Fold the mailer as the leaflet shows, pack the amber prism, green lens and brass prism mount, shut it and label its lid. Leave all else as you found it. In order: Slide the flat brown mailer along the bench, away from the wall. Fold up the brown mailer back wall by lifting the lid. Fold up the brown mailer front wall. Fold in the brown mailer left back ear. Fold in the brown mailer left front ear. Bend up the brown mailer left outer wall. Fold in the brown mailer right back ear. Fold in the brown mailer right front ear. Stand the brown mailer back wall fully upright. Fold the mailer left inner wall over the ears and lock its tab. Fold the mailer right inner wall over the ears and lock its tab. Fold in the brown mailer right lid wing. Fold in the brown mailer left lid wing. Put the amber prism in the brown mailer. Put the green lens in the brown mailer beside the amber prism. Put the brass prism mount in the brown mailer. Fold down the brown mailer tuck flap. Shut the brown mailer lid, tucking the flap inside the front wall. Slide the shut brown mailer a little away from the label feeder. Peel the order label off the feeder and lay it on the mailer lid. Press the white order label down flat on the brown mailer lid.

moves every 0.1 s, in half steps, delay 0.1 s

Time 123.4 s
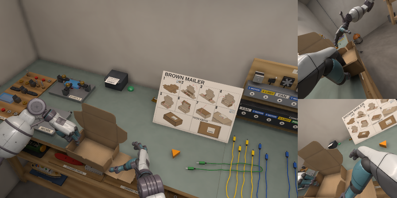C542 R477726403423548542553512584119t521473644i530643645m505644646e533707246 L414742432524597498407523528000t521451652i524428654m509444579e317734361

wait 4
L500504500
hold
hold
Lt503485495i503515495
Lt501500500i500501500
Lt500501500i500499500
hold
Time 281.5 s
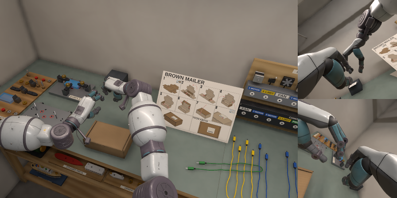C542 R456700478478589540426458553034t521531653i530585654m506585654e509686337 L445699457531555577479583449030t522467653i530417655m505417654e306682402

Le509430525
Le511428524
Le514428520
Le517428518
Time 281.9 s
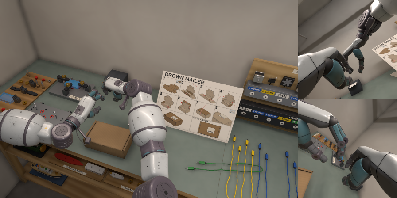C542 R456701477478589540426458553034t521531653i530585654m506585654e509686337 L445699457531555577479583449030t522467653i530417655m505417654e308668407

Le519426517
Le516446512
hold
hold
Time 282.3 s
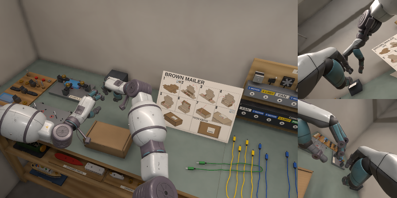C542 R457700477478589540426458553034t521531653i530585654m506585654e509686337 L445699457531556577479583449030t522467653i530417655m505417654e311657409

hold
hold
hold
B503501500
B511504500
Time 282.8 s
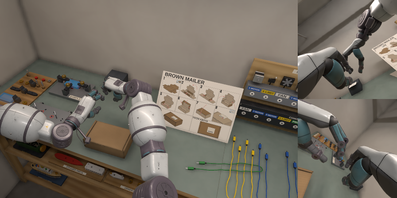C542 R456700477478589540426458553034t521531653i530585654m506585654e509686338 L445699457531556577479583448030t522467653i530417655m505417654e311657409

B523509501
B535514502
B546518502
B554520502
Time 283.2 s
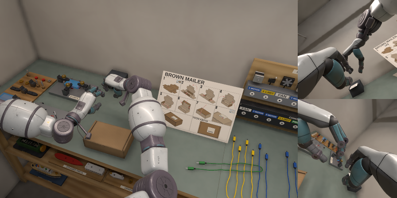C542 R456700488478589540426458552034t521531653i530585654m506585654e509686352 L444698468531556577479583449030t522467653i530417655m505417654e310657423

B559522502
B561523503
B560523503
B557522502
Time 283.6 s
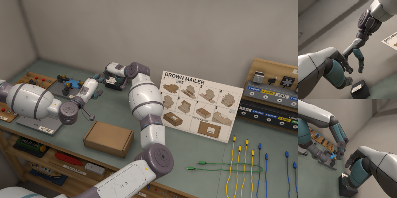C542 R454700517477589539426458552034t521531653i530585654m506585654e508686381 L442699496530556577479583448030t522467653i530417655m505417654e309657450

B552520502
B544517502
B533513501
B521508501
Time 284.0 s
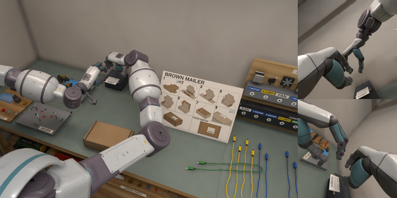C542 R452701541477589539425458552034t521531653i530585654m506585654e507686402 L440700520530556577479583448030t522467653i530417655m505417654e307657470

B509503500
hold
hold
hold
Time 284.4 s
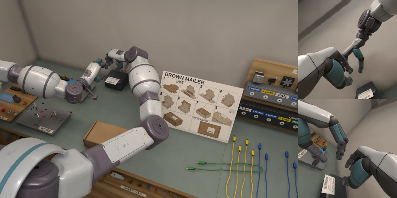C542 R452700543477589539425458552034t521531653i530585654m506585654e507686404 L440699523530556577479583448030t522467653i530417655m505417654e307657473

L499502503
hold
hold
hold
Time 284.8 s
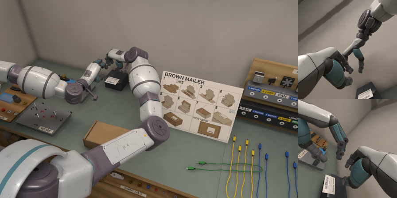C542 R452701544477589539425458552034t521531653i530585654m506585654e507686404 L440699523530556577479583448030t522467653i530417655m505417654e307657473

hold
hold
hold
R508526526 L502534508
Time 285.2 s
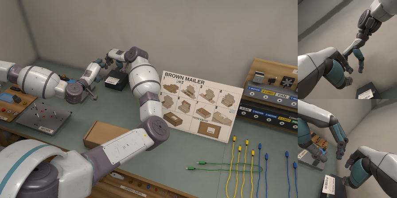C542 R452700543477589539425458552034t521531653i530585654m506585654e507686404 L440699523530556577479583448030t522467653i530417655m505417654e307657473

R515548551 L504564511e515534498
R519562565 L504584516e520540498
R518554563 L505578518e519538496
R510534538499500498500 L504580516e519542496
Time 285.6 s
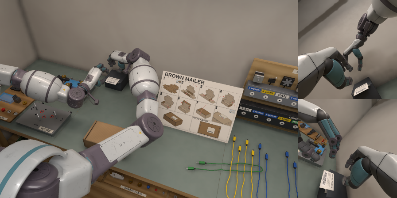C542 R455710554477589539425458551034t521531653i530585654m506585654e496686413 L441711526530556578480583448030t522467653i530417655m505417654e311665472

L502572512e518540495
L503544505e511526496
Le506508499
L499502498499500498500
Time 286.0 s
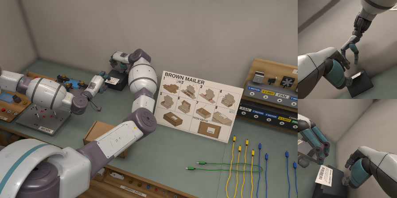C542 R456712557477589539425458551034t521531653i530585654m506585654e494685414 L442723528530556578480583448030t522467653i530417655m505417654e313670471

L498502501
hold
hold
hold
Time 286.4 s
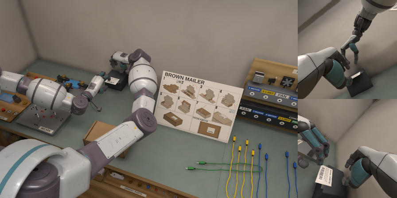C542 R456713557477589539425459552034t521531653i530585654m506585654e494685414 L442724528530556577480583448030t522467653i530417655m505417654e313671471

R502520499500498500500 L502512508
R501540502 L505524518501498502500
R499552503500498500500 L506534522e521514500
R499542505501498502500 L507530521500498500500e519510501
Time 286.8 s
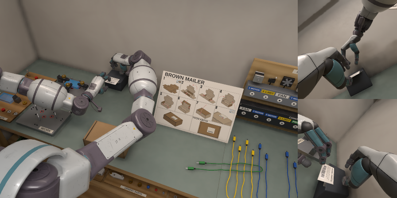C542 R456718557477589538425459551034t522531653i530585654m506585654e492688415 L442727530529556578480583448030t522467653i530417655m505417654e316673471

R500536500 L504518511
R499528498
R502514499
R498514501
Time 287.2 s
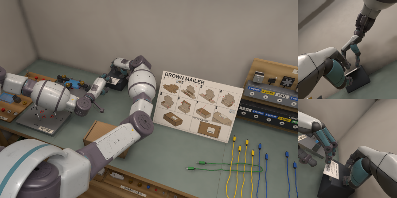C542 R456724557476589539424458550032t521533652i530585654m506585654e491690415 L443730532529556578481583448030t522467653i530417655m505417654e317674471

Rt501496501
Rt502495502
R499512503
Rt502494502
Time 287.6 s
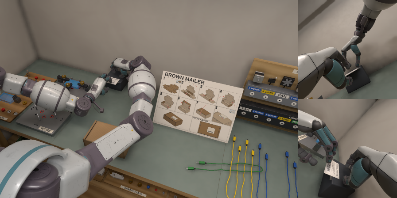C542 R456724557477589539424458550031t520534653i530585654m506585654e491689415 L443730532529556578481583448030t522467653i530417655m505417654e317674471

Rt502493502 L500502504
L500504507
Rt502492501
hold
Rt503491501 L501500502
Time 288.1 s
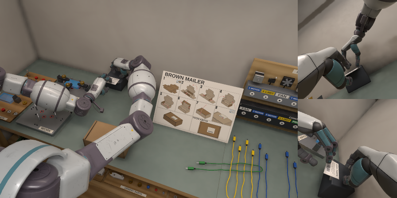C542 R456724557477589539424458550032t521533653i530585654m506585654e491689415 L443730532529556578481583448030t522467653i530417655m505417654e317674471

hold
Rt503491502 L503500510
Rt503490502 L507502524
L512502532498500501500
L513502534e515494503
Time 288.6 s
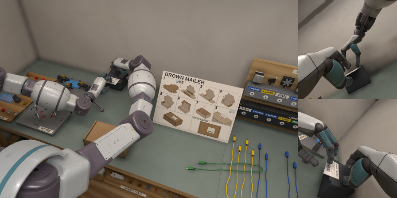C542 R456723557477589539424458550032t521532653i530585654m506585654e491689415 L443730535529556578481583448030t522467653i530417655m505417654e318674471

Rt503490502 L510500526e514494504
Rt503489502 L504500516e507496500
Rt503489502 Lt500498500i500505499m500503500
L499496503t500496500i500506499m500505500
